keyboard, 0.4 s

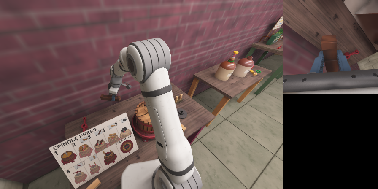R -197 549 549, -25 97 4, -12 1 -99, 30. Base. Camera 833, 0 69 73, 100 0 0

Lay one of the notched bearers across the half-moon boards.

> d64 r9 s43 e16 x29
